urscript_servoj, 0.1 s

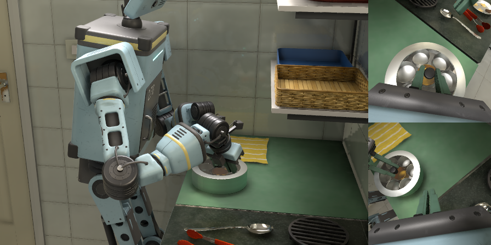R joints 27 51 -24 125 68 -78 -17, 385 -216 133, 26 48 -84, 88 -47 0, 5. L joints 16 8 -44 122 18 -78 -7, 333 -51 75, 37 -58 -73, -85 -53 -2, 25. Torso joints 515. Base. Camera 448 -1651 811, -14 93 -34, 99 15 0
servoj([0.4630, 0.8912, -0.4191, 2.1866, 1.1862, -1.3610, -0.2914]) # right
rq_move(244) # right
servoj([0.2799, 0.1448, -0.7690, 2.1296, 0.3182, -1.3679, -0.1238]) # left
rq_move(196) # left
set_torso([0.515])
set_base([0.000, 0.000, 0.0000])

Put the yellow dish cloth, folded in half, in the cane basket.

servoj([0.4641, 0.8903, -0.4196, 2.1818, 1.1877, -1.3607, -0.2947]) # right
rq_move(238) # right
servoj([0.2799, 0.1436, -0.7736, 2.0995, 0.3167, -1.3593, -0.1276]) # left
rq_move(255) # left
